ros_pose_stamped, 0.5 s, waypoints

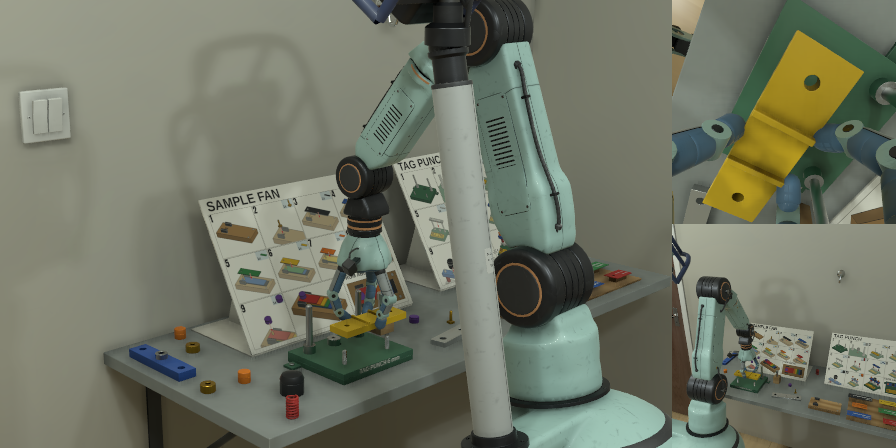R 317 5 90, 1 -1 -100, 100 -4 1, 48, tips 0 -38 147, 23 17 145, -23 17 145. Base. Camera -838 1209 685, 69 -68 -25, -70 -71 0
pose: {position: {x: 0.3166, y: 0.0054, z: 0.0901}, orientation: {x: 0.720, y: 0.694, z: 0.000, w: 0.006}}
gripper: {position: 0.0476}
thumb: {thumb_x: 0.0000, thumb_y: -0.0382, thumb_z: 0.1467}
index: {index_x: 0.0234, index_y: 0.0170, index_z: 0.1453}
middle: {middle_x: -0.0226, middle_y: 0.0170, middle_z: 0.1451}
base: {forward: 0.0000, left: 0.0000, turn_left: 0.000}

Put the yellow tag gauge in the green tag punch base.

pose: {position: {x: 0.3154, y: 0.0144, z: 0.0685}, orientation: {x: 0.719, y: 0.695, z: 0.001, w: 0.006}}
gripper: {position: 0.0326}
thumb: {thumb_x: 0.0000, thumb_y: -0.0256, thumb_z: 0.1436}
index: {index_x: 0.0171, index_y: 0.0097, index_z: 0.1425}
middle: {middle_x: -0.0184, middle_y: 0.0101, middle_z: 0.1430}
base: {forward: 0.0001, left: 0.0003, turn_left: 0.000}
